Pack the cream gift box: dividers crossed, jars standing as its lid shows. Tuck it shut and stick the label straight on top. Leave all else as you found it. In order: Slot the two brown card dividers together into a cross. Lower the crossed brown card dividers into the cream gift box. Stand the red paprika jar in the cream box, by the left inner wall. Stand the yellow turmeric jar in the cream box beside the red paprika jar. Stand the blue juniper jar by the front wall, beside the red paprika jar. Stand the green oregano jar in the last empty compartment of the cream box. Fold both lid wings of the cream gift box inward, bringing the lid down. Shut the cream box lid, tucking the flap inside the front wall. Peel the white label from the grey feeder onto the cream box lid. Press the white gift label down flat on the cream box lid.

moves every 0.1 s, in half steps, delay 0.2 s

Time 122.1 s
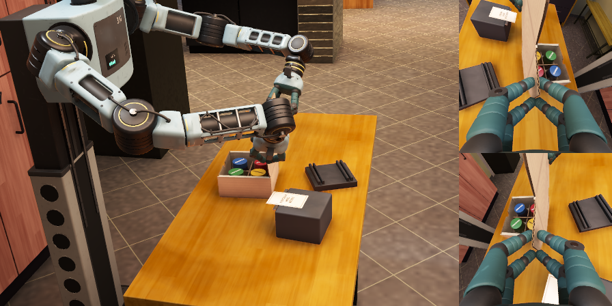C525 R508656573493572569598519490000t518493631i519509631m481507631r481494632e435613524 L520656631465572440407481532000t519507630i519493630m481494630r481505630e473608702

R473500509500546500500t500516492m500479487r500521487 L471500501500454500500e462500570
R476500510500548500500i500476487 L473500501500452500500
R477500512500546500500 L474500498500454500500
R478500514502546499500 L473500496498454501500
R479500516502546499500 L474500493498454501500
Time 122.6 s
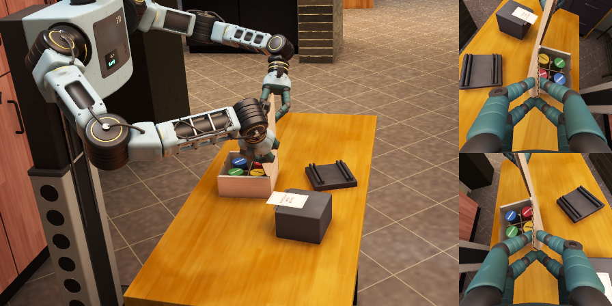C525 R504656575518572567588519456000t518494631i519507630m481507630r481496630e422616514 L516656631489572432402481496000t519507630i519493630m481494630r481505630e465607717

R480500517502548499500 L473500492498452501500
R479500520502548499500 L474500489497452499500
R480500522502548499500 L473502487497452499500
R481502524504548498500 L473502487497452499500
R481502524504548498500 L472502485497452499500
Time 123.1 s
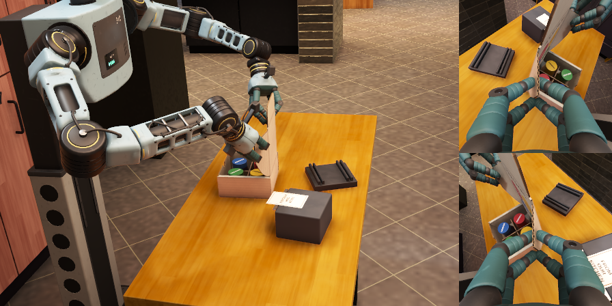C525 R500656577539572558569518430000t518494631i519507631m481506630r481496630e412615508 L512656630512572431408482465000t519507630i519493630m481494630r481505630e458605727

R482502525503548496500 L472504485496452497500
R483504527503548496500 L473504483495452496500
R483504527502548495500 L473504483495452496500
R485504528502548495500 L475506482495452496500
R485506528501548493500e494552539 L475506482497452495500
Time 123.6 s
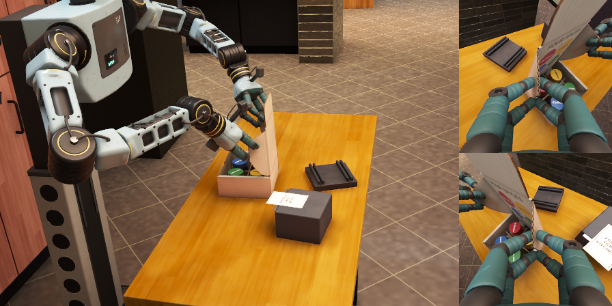C525 R497657582559570541541518411000t518494631i519507631m481506630r481496630e406620509 L506657627536570438426482436000t519507630i519493630m481494630r481505630e454607729

R484508529501548493500 L472508481496452493500
R482510530500548491500 L471512479495452491500
R476518533498546488500 L465518480495454487500
R466528534498542483500 L455530483495458482500e453590454
R457542529496532480500e440562567 L448542491494468480500e430588465
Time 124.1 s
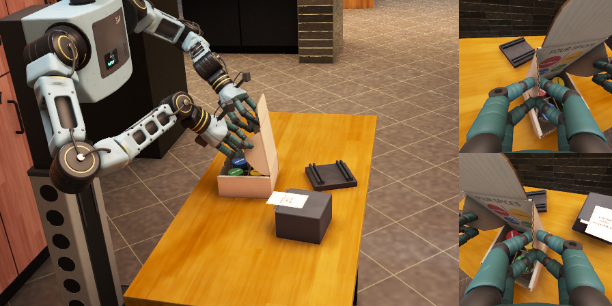C525 R493659588575564516506517402000t518494631i519507631m481506630r481496630e404632519 L500659623561564454454483413000t519507630i519493631m481494630r481505630e451619724

R449556520495516478500e412550553 L446556504495484478500e409570487
R451558510494504480500e407532538 L452560512497496481500e412546503
R461552503495496487500e424516519 L462554513499502485500e429524510
R475536500496496493500e451504510 L476538510500504491500e455512508
R487522500498496496500 L488524507
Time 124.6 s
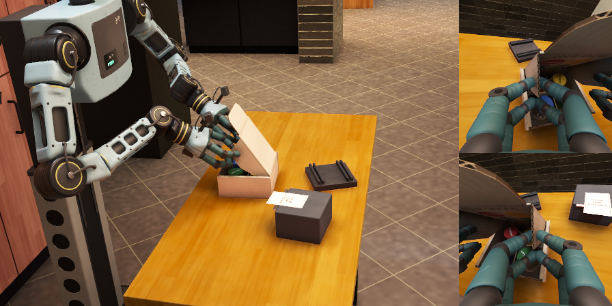C525 R484669591584553508499515401000t518494631i519507631m481506630r481496630e388641529 L491669624574553458459485410000t519507630i519493631m481494630r481505630e435632721

hold
hold
hold
hold
R497500499t500508496i500488494m500489495r500510495
Rt500501500i500501500m500501500r500501500e490504507
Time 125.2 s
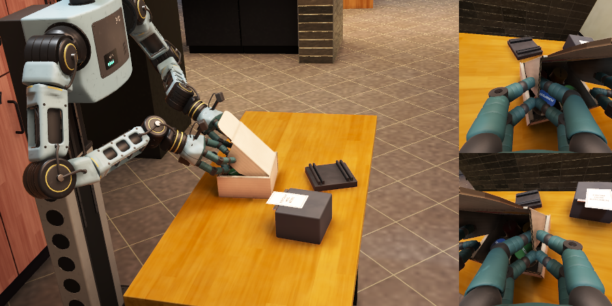C525 R483671591585552508501514401000t518494631i519507631m481506630r481496630e385641530 L490670624574552457458485410000t519507630i519493631m481494630r481505630e431633722

R496498500t500498500i500502500m500502500r500498500
R494498501t500496500i500504500m500504500r500496500
R476500506t500489500i500510500m500509500r500490500e474504511
R457500504498500501500t500481499i500519499m500516500r500482500e449502515
R443494482488498504500t500484500i500515500r500483501e438490503
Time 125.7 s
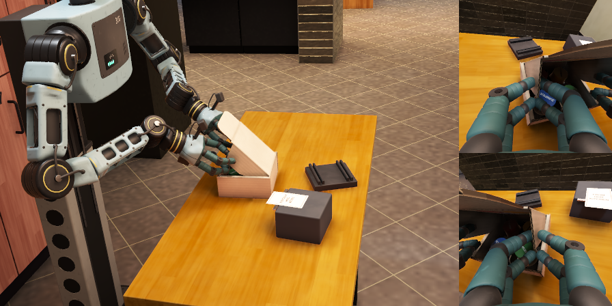C525 R481671591585553508501514401011t518487631i519515631m481513631r481489630e382642531 L490671625574552457458485410000t519507630i519493630m481494630r481505630e431633722

R443486455476496506500t500491500i500509500m500511501e450474474
R460474437466492509500i500502500e481468456
R483460437459488512500m500503500r500497500e512472451
R511442451457484513500e545486465 L500502500
R528430472457482513500e569498482
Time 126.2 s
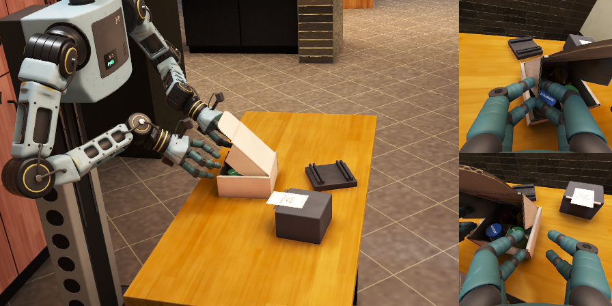C525 R472666582581559502506494400035t518474631i519526631m481526631r481475631e375637526 L490671624574552457458485410000t519507630i519493631m481494630r481505630e432633722

R537422489458478515500
R541418497458478515500
R542416498461476516500
R541416501461476516500
R538422507461474516500e615494521
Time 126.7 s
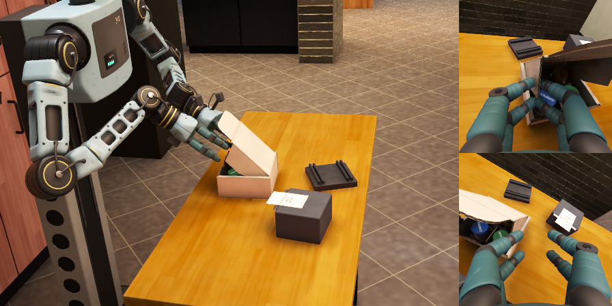C525 R479651579575566495522469408035t518474631i519526631m481526631r481474631e392638525 L490670625574552457458485410000t519507630i519493630m481494630r481505630e431633722

R534430514462472513500e618478517
R527444526462472513500e607474519
R521456536464470512500e595474527
R514470549465468511500
R510482558467466510500
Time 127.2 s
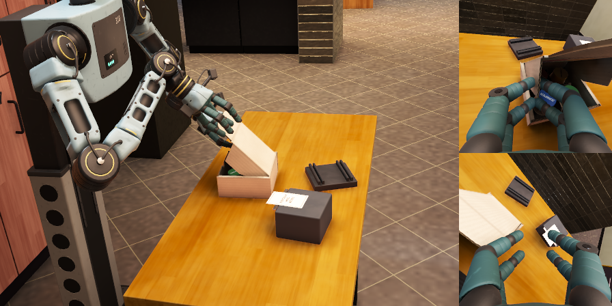C525 R487637583569572490544448427035t518474631i519526631m481526631r481474631e416635530 L490670625574552457458485410000t519507630i519493630m481494630r481505630e431633722

R507490564469466510500
R504494568469464510500
R504496568469464510500
R503496566469466510500
R502500564472468510500
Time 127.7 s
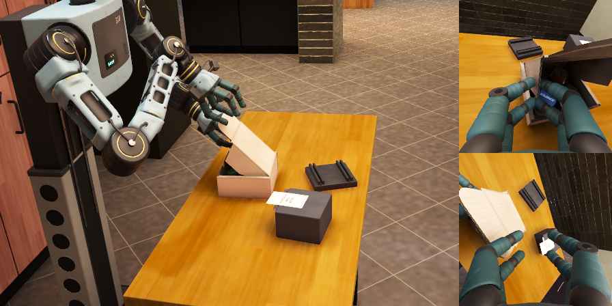C525 R489635598566575489565437458035t518474631i519526631m481526631r481474631e430631539 L490670625574552457458485410000t519507630i519493630m481494630r481505630e431633722

R500504561475472509500
R500510552480478506500e530484536
R498516544487486505500e523488531
R498518535490490503500
R499518528492494502500
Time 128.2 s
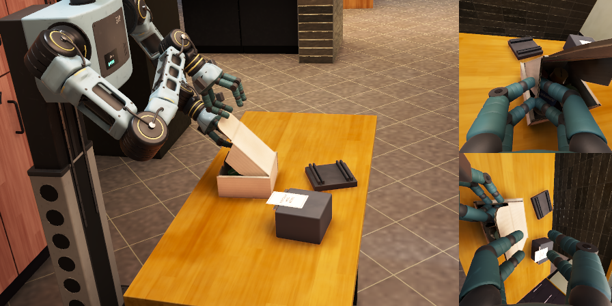C525 R489637610563576487574435481035t518474631i519526631m481526631r481474631e438627549 L490670625574552457458485410000t519507630i519493630m481494630r481505630e431633722

hold
R497506506498498501500
hold
R497500499
hold
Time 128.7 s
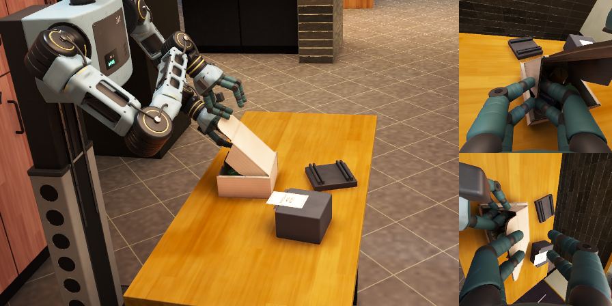C525 R489639613563576486575435484035t518474631i519526631m481526631r481474631e439627552 L490671625574552457458485410000t519507630i519493630m481494630r481505630e431633722

hold
Lt500507499i500496499m500496499r500492496
Lt500510502i500495501m500494501r500491496
Lt500517505i500491503m500491503
Lt500517504i500491503m500491503r500491496
Lt500517503i500490502m500490502r500492495
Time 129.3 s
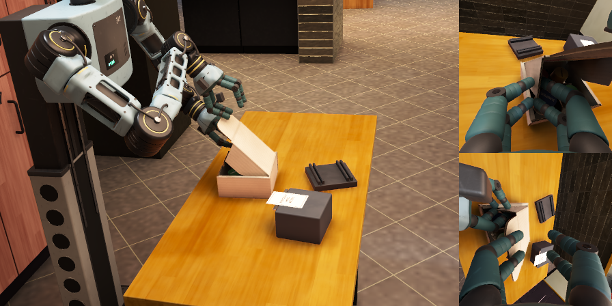C525 R489639613563577486575436484035t518474631i519526631m481526631r481474631e439627552 L490671625574552457458485410011t519516632i519489631m481487632r481500628e432633722

Lt500517501i500490502m500490502r500492495
Lt500518501i500490502m500490502r500493496
Lt500518499i500490501m500490501r500495495
Lt500518498i500490501m500490501r500496496
Lt500518497i500490501m500490501
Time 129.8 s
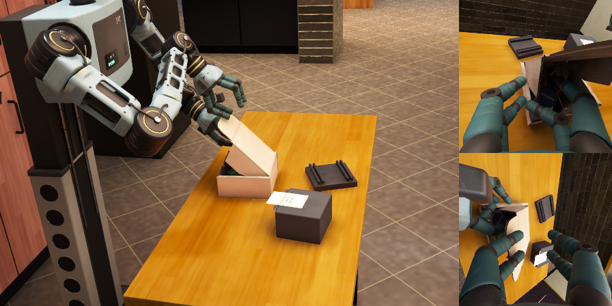C525 R489639613563577487575436484035t518474631i519526631m481526631r481474631e439627552 L490671625574553457458485410052t519543635i519475634m481474635r481490622e432633722

Li500490501m500490501r500498497
Lt500510498i500490500m500490500r500498497
Lt500507498i500490500m500490500r500498497
Rt501499500 Li500490499m500490499r500498497
L496500502499504498500i500490499m500490499r500498497
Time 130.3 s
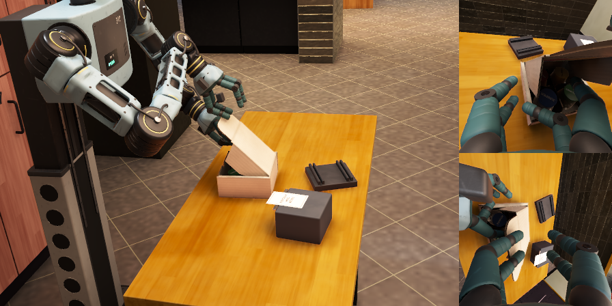C525 R489639613563577487575436484035t518474631i519526631m481526631r481474631e439627552 L490671625574553457458485410085t519563632i519461635m481460636r481487617e432633722

L497504508499512498500i500490499m500490499r500498497e486490516
L498508517497522495500i500490498m500490498r500498497
L500514525496532493500i500490498m500490498r500498497e479464542
L502516526495540491500i500492498m500490497r500499497e483458545
Rt499500500 L508518523495544491500r500499497e488462538
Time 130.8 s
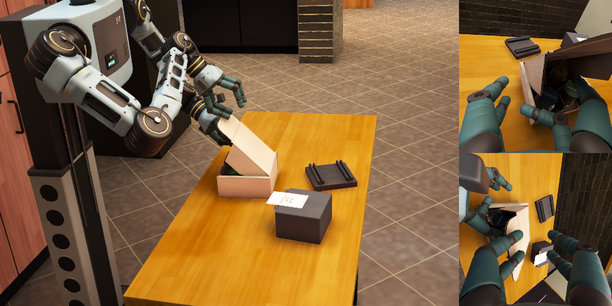C525 R489639613563577487575436484036t519474631i519526631m481526631r481474631e439627552 L490672627570550449448486416102t519566631i519448633m481446634r481484613e429629726

L514518518494546489500i500496500m500494499r500499497e501468527
L520516512494546489500i500497500r500499497e518472518
L524514508493546490500i500497500r500499497
L527514504493546490500i500496499m500496499r500499497
L530512500493544490500r500499497
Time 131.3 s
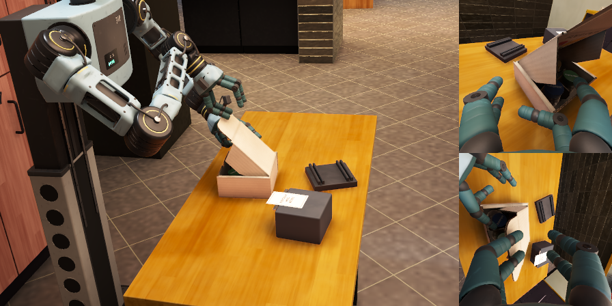C525 R489639613563577487575436484036t518474631i519526631m481526631r481474631e439627552 L494676630550543424420487441109t519566631i519441632m481437632r481482608e431622732

L531512499494544489500i500496499r500499497
L531510495495546491500r500499497
L532510492495546491500r500499497
L531510486495546491500i500498500r500499497
L531508482495546491500i500498500r500499497
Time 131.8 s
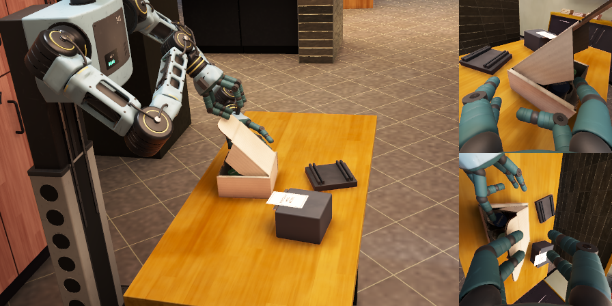C525 R489639613563577486575436484036t518474631i519526631m481526631r481474631e439627552 L500679629524536410405492471112t519566631i519437631m481435631r481481604e445617729

L528506476497546490500i500498500r500499497
L525504474497544490500r500499497
Rt501499500 L515502472495540491500r500499497
L507502474496534493500r500500497
L497500477497526495500r500500497
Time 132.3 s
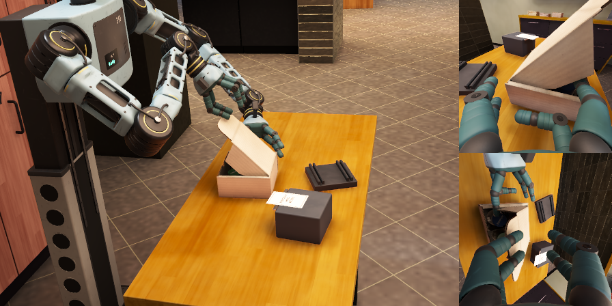C525 R489639613563577487575436484036t518474631i519526631m481526631r481474631e439627552 L505680625499532405400497501112t519566631i519434631m481434631r481480601e457620717

L490500481500516496500r500500497
L488500486501508497500r500500497
Lr500500497
Rt499500500 L495498496500502500500r500500497
Lr500500497
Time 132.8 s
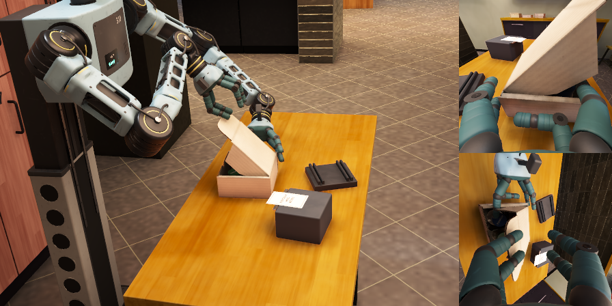C525 R489639613563577487575436484036t519474631i519526631m481526631r481474631e439627552 L504681621488531406401500513112t519566631i519434631m481434631r481480596e460621712

Lr500500497
Lr500500497
R495502498
R485512501
R472526503 L497500499
R464538505
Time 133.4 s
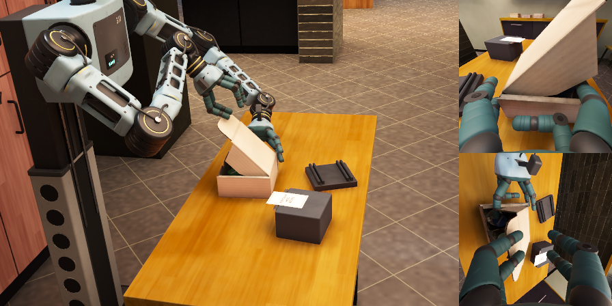C525 R489640613563576487575436484036t518474631i519526631m481526631r481474631e439627552 L504681621487531406401500514112t519566631i519434631m481434631r481480592e461621711

R464546505
R472552503 Lt499501500
R482556500
R499558498t501498501r500498501
R513556495r500497501 Lt501499501
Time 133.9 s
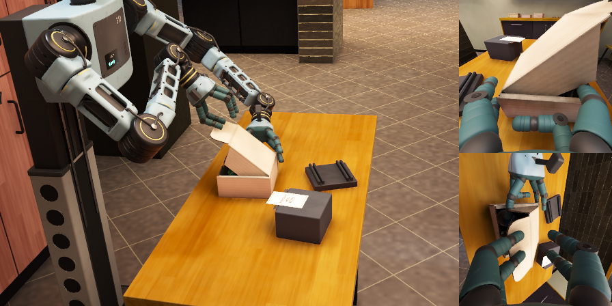C525 R483649614563576487575436484034t518476630i519526631m481526631r481476630e435631550 L504681621487531406401501514112t518567631i519434631m481434631r481480592e461621711

R523546492t501497501 Lt502498501
R525532491t500496501r500497501 Lt504497501
R519518492t500496501r500497501 L499496503501506502500t504497501
Rr500499500 L499498507501512502500m500501501
Rr500500499 L500498513501520502500t502498500
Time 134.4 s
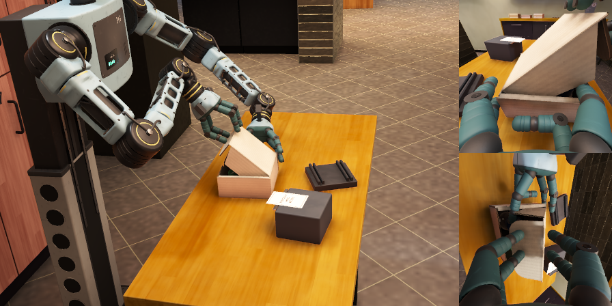C525 R487658613563577486575436484036t519473631i519526631m481526631r481473632e432633549 L504681621485531406401501516112t521565632i519434631m481433631r481480592e461621711

L503498519501526502500t502498500m500502501
R502500499r500501500 L503500519500526500500m500503501
L502500517500524500500
L499500512502518499500
Rt500501499 L499498507502512499500m500501500
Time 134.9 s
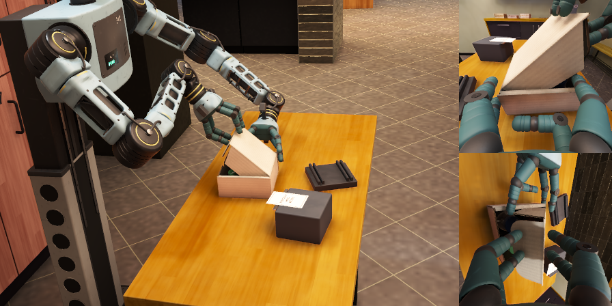C525 R487658613563577487575436484038t519472632i519526631m481526631r481473631e433633549 L505681625469530410405500532112t523562632i519434631m481435632r481480592e465620704

R499500498 L497498504
L497498504500504500500m500500499
Rt500501500 Lm500500499
Rr500501500
hold
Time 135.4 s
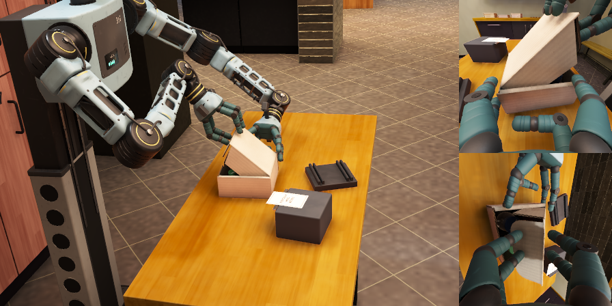C525 R487658613563577486575436484037t519473631i519526631m481526631r481473631e433633549 L505681626465531411407500536112t523562632i519434631m481434630r481480592e466620702

Lm500502502
Lm500503502
hold
L499500498m500503502
Rt499501500r500501500
hold
L498498496m500502501
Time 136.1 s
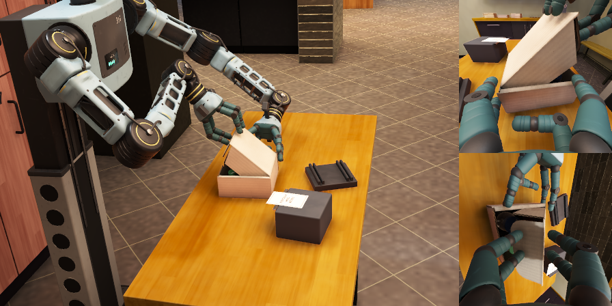C525 R487658613563577486575436484036t519473631i519526631m481526631r481474631e433633549 L505681626465531411407500537112t523562632i519434631m481434632r481480592e466620701

Rt500501500 Lm500501500
Lm500497498
hold
R497508499 Lm500497498
R495520498e499500494 Lm500500499
R490532498 L499498498m500502501
R490538498
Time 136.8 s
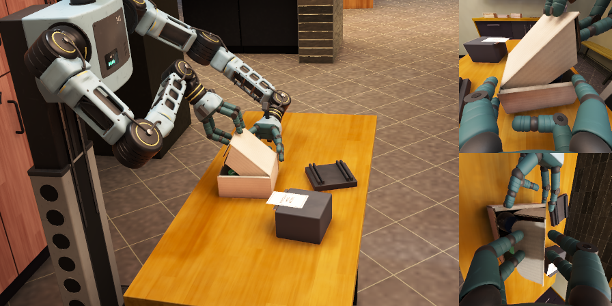C525 R487659613563577487575436484035t518475631i519526631m481526631r481475631e432633549 L505681626465531411407500537112t523562632i519434631m481432630r481480592e467620701

R488538499
R488536499
R488532499
R488530499
R491526500501498502500
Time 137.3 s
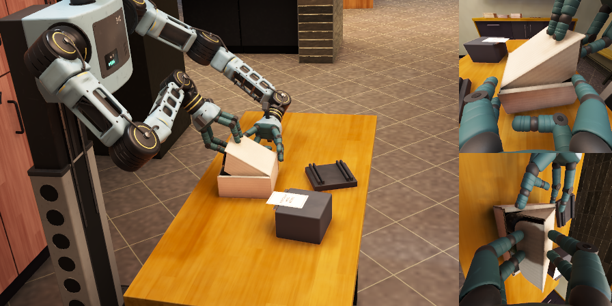C525 R485668614563576486575435484035t518474631i519526631m481526631r481474631e430635548 L505681626465531411407500537112t523562632i519434631m481434631r481480592e467620701

R491520500501500506500t501500500 Lm500501500
R493512499503500514500 Lm500502500
R495508498505500527500 Lm500503501
R497506499508500537500m500497500
R499504498509500543500i500496500 Lm500504502
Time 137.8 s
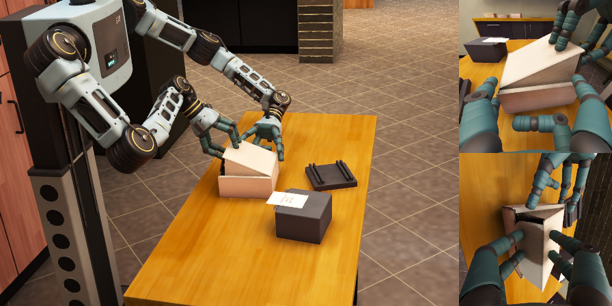C525 R483671614555582488581443483038t519473631i519528631m481528631r481473631e429636548 L505681626465531411407500537112t523562632i519434631m481433631r481480592e467620701

R497498499509500543500t499501500m500497501r500501499e515492512
R496498500509500538500 Lm500504502
R496504500507500530500i500498500m500498501
R493514499505500522500r500501500
R491524500m500498500 L503494505m500503501
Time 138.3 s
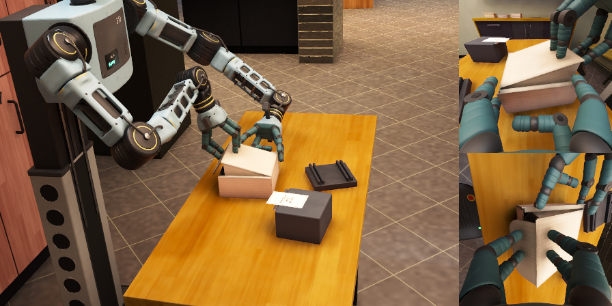C525 R482672614531595493593468481036t518473631i519526631m481526632r481474631e431635551 L505681626465531411407500536112t523562632i519434631m481435632r481480592e467620701

R489532501 L513488516m500502500
R491534500i500499500 L521482523m500501500
R493532499i500501500m500499499 L521482523m500499499
R495524498 L516486517m500498499
Rm500498499 Lm500498499
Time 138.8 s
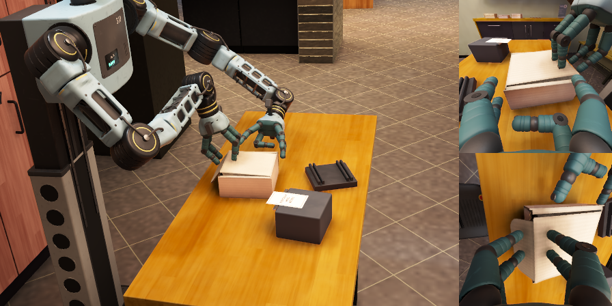C525 R481677615528596494594472480035t518474631i519525631m481526632r481474631e430636551 L508679629465531411407500536112t523562632i519434631m481436632r481480592e468619701

L504496503
hold
R499512498m500495500
Ri500499501
Rm500494499
Ri500498501
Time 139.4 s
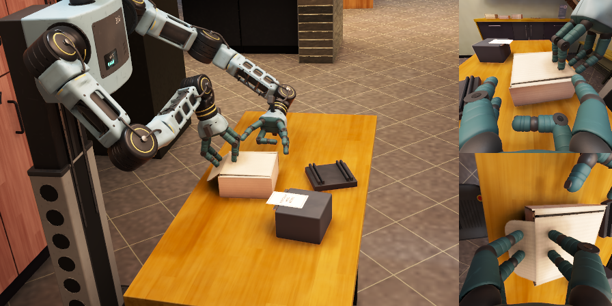C525 R481678615529595494593470480036t518474631i519527631m481528631r481474631e429636551 L509678631465531411407500537112t523562632i519434631m481434631r481480592e468619700

L500500500
Rm500493499
Ri500498501 L502500499
hold
Rm500492499
Rt501500499i500497501
hold
R497508499t500503500i500495501m500492500r500503500
R495492498t500506499i500491498m500490498r500509498
R488474499501500502500t500512497i500482495m500482495r500518495
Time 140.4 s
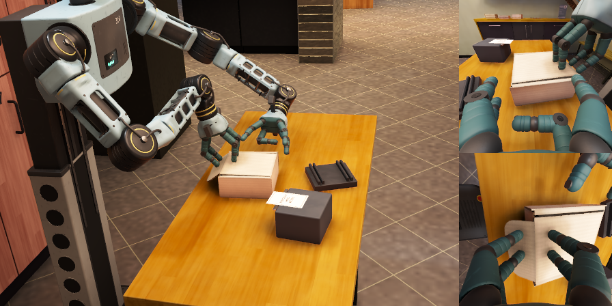C525 R481678615529595494593470480035t519474630i519526631m481527631r481474631e429636551 L510678630465531411407500537112t523562632i519434631m481434631r481480592e468619700

R475466495502496490500t500516494i500474490m500474490r500525490
R460468492505494475500t500497501i500503501m500503501r500495501
R450486486506494465500r500488504
R450502486507494458500e455506440 L495498498
R452516487506494456500
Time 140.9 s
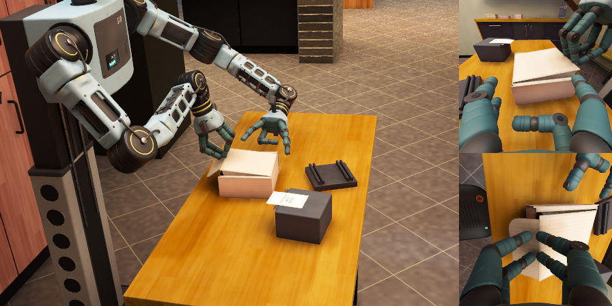C525 R477673614537593496591463482010t519484628i519511627m481512627r481489627e425637546 L510678631465531411407500537112t523562632i519434631m481434631r481480592e468619700

R454522490504496455500
R455526492497498456500
R459526495493500456500
R467528497490502455500
R475528500488504456500
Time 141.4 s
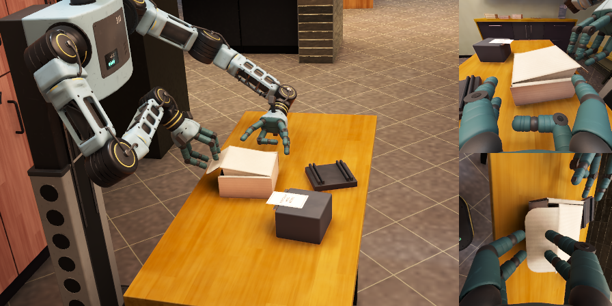C525 R467677612567574499573434484029t519477631i519523631m481523631r481477631e416639537 L510678631465531411407500537112t523562632i519434631m481434631r481480592e468619700

R483528502487506457500e487518527
R488530504487508457500e492518536
R493530504485510458500e495518541
R495530503486510460500
R496526502487508466500
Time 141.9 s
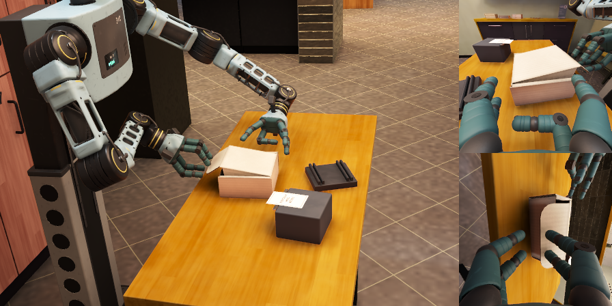C525 R464682612585551490550414488029t519477631i519523631m481523631r481477631e412643543 L510678631465531411407500537112t523562632i519434631m481434631r481480592e468619700

R496520502490506472500
R498516501493504479500
R498510501494502485500
hold
R497502499
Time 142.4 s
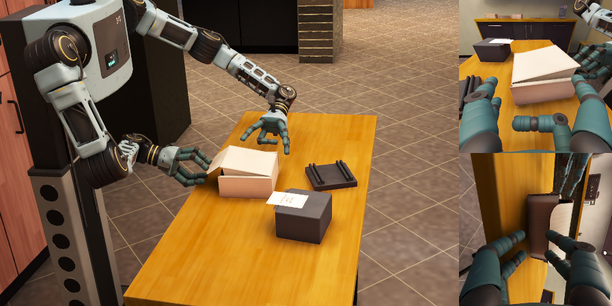C525 R464687612594530482529404494029t519477631i519523631m481523631r481477631e410646550 L510678631465531411407500537112t523562632i519434631m481434631r481480592e468619700

R499502498
Rr500498500
Rt499499501
hold
R503492496t500502500i500496499m500496499r500504499
R506478495t500509497i500486496m500486496r500514496
R516466492t500515495i500478492m500478492r500522492
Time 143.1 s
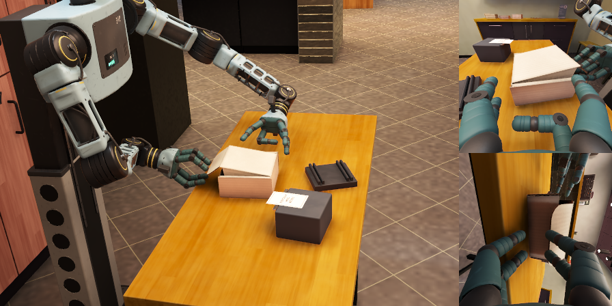C525 R464687612594528481527404495027t518478631i519521630m481521630r481480630e410646551 L510678631465531411407500537112t523562632i519434631m481434631r481480592e468619700

R525464491t500499500i500502501m500502501r500497501
R529470491t500494502
R521482493
hold
hold
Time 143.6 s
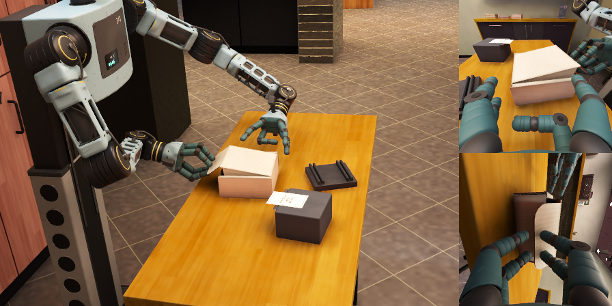C525 R469681611594528481527404495023t518480631i519519631m481520631r481481630e413644548 L510678631465531411407500537112t523562632i519434631m481434631r481480592e468619700

hold
R504494498
R508490498
hold
hold
hold
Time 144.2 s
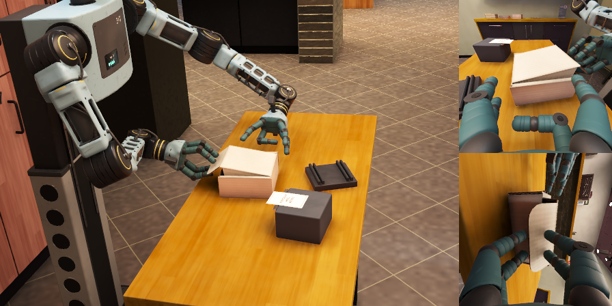C525 R471680610594528481527404495025t518479631i519521631m481521631r481479631e413644547 L510678631465531411407500537112t523562632i519434631m481434631r481480592e468619700

hold
R499500498t500504500i500495500m500495500r500504500
R501500497
Rt500504500
Rt500504500i500495500m500495500r500504500
Rt500504500i500495500m500495500r500504500
Rt500502500r500504500
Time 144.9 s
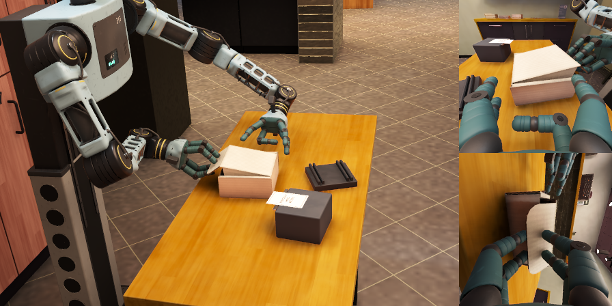C525 R471680610594527481527404495016t518484631i519516631m481516631r481483631e414644547 L510678631465531411407500537112t523562632i519434631m481434631r481480592e468619700

Ri500497499m500497499r500502499
R499496498t500505498i500491496m500491496r500508497
R497484499502500504500t500509496i500485493m500485493r500514494
R496468500502500508500t500510496i500484493m500484493r500515494
R497458499501500511500i500486494m500486494
R500452500502500512500t500505498i500489495r500509496
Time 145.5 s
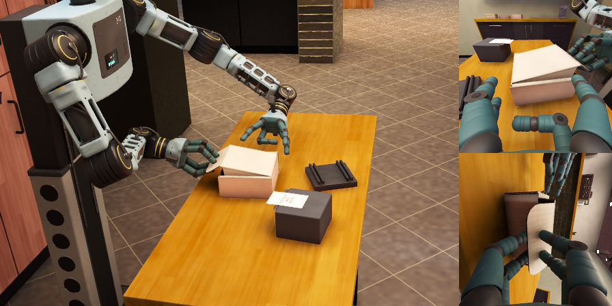C525 R471676610594530481529405494003t518490629i519510629m481510629r481490629e414644547 L510678631465531411407500537112t523562632i519434631m481434631r481480592e468619700

R504450498502500512500m500490496
R505450497503500514500e515490490
R507450496503500514500e519490492
R510452497503500514500r500507497
R512452498502500512500
